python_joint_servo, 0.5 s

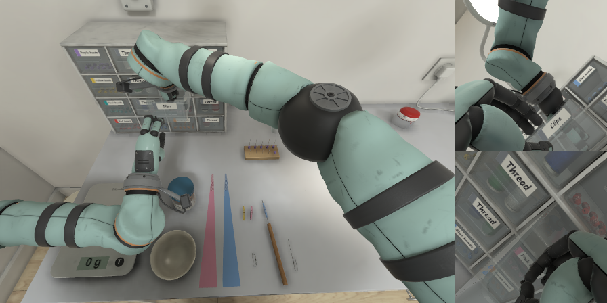R joints 117 8 -82 42 -135 79 -141, 682 132 157, 4 0 -100, 100 7 4, 0, tips 14 31 90, 16 44 91, 5 37 59. L joints 68 58 -76 133 -13 -114 133, 551 133 189, 96 0 -27, -27 1 -96, 19, tips 13 -24 104, 18 -55 105, 3 -55 105. Torso joints 124. Camera 236 -2 482, 64 -3 -76, -3 -100 1
right.servo_j([2.051, 0.140, -1.423, 0.734, -2.353, 1.383, -2.461])
right.gripper.move(0.000)
right.move_thumb(0.014, 0.031, 0.090)
right.move_index(0.016, 0.044, 0.091)
right.move_middle(0.005, 0.037, 0.059)
left.servo_j([1.195, 1.011, -1.327, 2.319, -0.223, -1.985, 2.322])
left.gripper.move(0.019)
left.move_thumb(0.013, -0.024, 0.104)
left.move_index(0.018, -0.055, 0.105)
left.move_middle(0.003, -0.055, 0.105)
torso.move(0.124)

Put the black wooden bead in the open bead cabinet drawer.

right.servo_j([2.047, 0.139, -1.424, 0.733, -2.354, 1.378, -2.459])
right.move_thumb(0.014, 0.032, 0.090)
right.move_index(0.016, 0.042, 0.091)
left.servo_j([1.196, 1.011, -1.327, 2.318, -0.223, -1.984, 2.323])
left.gripper.move(0.018)
left.move_index(0.018, -0.056, 0.105)
